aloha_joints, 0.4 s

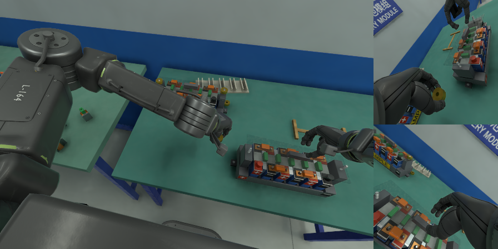R joints 108 85 -122 139 50 -59 68, 410 -276 1035, -2 8 -100, 100 -2 -2, 25, tips 13 20 104, 20 58 106, 5 58 105, -8 34 55, -18 33 50. L joints 91 27 -106 128 44 -66 79, 405 -25 1019, 0 0 -100, -82 57 0, 22, tips 13 -21 104, 20 -56 105, 5 -56 105, -8 -36 47, -18 -35 43. Torso joints 807. Base. Head 12 55. Camera 125 13 1466, 56 12 -82, 21 -98 0
[1.594, 0.477, -1.851, 2.230, 0.763, -1.143, 1.375, 0.27, 0.013, -0.021, 0.104, 0.020, -0.056, 0.105, 0.005, -0.056, 0.105, -0.008, -0.036, 0.047, -0.018, -0.035, 0.043, 1.889, 1.489, -2.122, 2.426, 0.865, -1.023, 1.186, 0.31, 0.013, 0.020, 0.104, 0.020, 0.058, 0.106, 0.005, 0.058, 0.105, -0.008, 0.034, 0.055, -0.018, 0.033, 0.050, 0.807, 0.000, 0.000, 0.000, 0.210, 0.959]

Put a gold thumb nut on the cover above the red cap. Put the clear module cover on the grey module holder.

[1.594, 0.477, -1.851, 2.229, 0.763, -1.143, 1.375, 0.09, 0.014, -0.033, 0.101, 0.019, -0.050, 0.103, 0.005, -0.049, 0.103, -0.008, -0.036, 0.047, -0.018, -0.035, 0.043, 1.836, 1.485, -2.151, 2.423, 0.772, -0.982, 1.236, 0.31, 0.013, 0.020, 0.104, 0.020, 0.058, 0.105, 0.005, 0.058, 0.105, -0.008, 0.034, 0.055, -0.018, 0.033, 0.050, 0.807, 0.000, 0.000, 0.000, 0.213, 0.959]
